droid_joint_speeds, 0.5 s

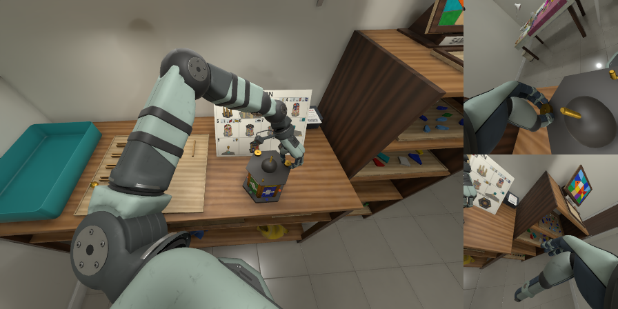R joints 169 53 58 123 79 -21 -25, 404 -252 422, 1 0 -100, 100 0 1, 81, tips 13 -10 103, 18 89 104, 3 90 105, -11 90 102. L joints 120 17 29 85 -6 -41 -89, 521 64 168, 1 -1 -100, 8 100 -1, 18, tips 13 -24 104, 19 -54 105, 4 -55 105, -8 -34 48. Torso joints 739. Base. Head 33 53. Camera 117 41 684, 51 33 -80, 55 -84 0

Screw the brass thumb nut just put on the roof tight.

[0.00, 0.00, 0.00, 0.01, 0.00, 0.00, 0.00, 0.00, 0.000, 0.000, 0.000, 0.000, 0.000, 0.000, 0.000, 0.000, 0.000, 0.000, 0.000, 0.000, -0.46, -0.56, -0.19, -1.20, -0.58, -1.59, -0.99, 0.97, 0.000, 0.000, 0.000, 0.000, 0.000, 0.000, 0.000, 0.000, 0.000, -0.002, -0.004, -0.003, 0.000, 0.000, 0.000, 0.000, 0.00, 0.00]
